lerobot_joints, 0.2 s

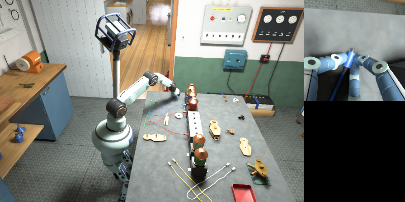R joints -51 62 64 -5 16 86, 479 623 14, 34 47 -81, 84 -54 4, 6, tips 0 -22 145, 7 1 147, -3 2 146. Torso joints 309. Base. Camera 352 -1206 1196, -7 82 -57, 100 9 1
{"j1.pos": -50.9, "j2.pos": 61.5, "j3.pos": 63.7, "j4.pos": -5.1, "j5.pos": 15.9, "j6.pos": 86.0, "grip.pos": 4, "thumb_x.pos": 0.0, "thumb_y.pos": -22.4, "thumb_z.pos": 144.9, "index_x.pos": 6.6, "index_y.pos": 0.7, "index_z.pos": 147.5, "middle_x.pos": -2.9, "middle_y.pos": 1.9, "middle_z.pos": 145.7, "t1.pos": 309.3, "forward.pos": 0.0, "left.pos": 0.0, "turn_left.pos": 0.0}

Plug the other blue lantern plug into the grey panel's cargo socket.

{"j1.pos": -50.9, "j2.pos": 61.9, "j3.pos": 63.1, "j4.pos": -7.1, "j5.pos": 17.0, "j6.pos": 87.5, "grip.pos": 17, "thumb_x.pos": 0.0, "thumb_y.pos": -0.4, "thumb_z.pos": 133.9, "index_x.pos": -26.4, "index_y.pos": -15.3, "index_z.pos": 118.5, "middle_x.pos": 25.1, "middle_y.pos": -14.1, "middle_z.pos": 119.6, "t1.pos": 309.0, "forward.pos": -0.2, "left.pos": -0.1, "turn_left.pos": 0.0}
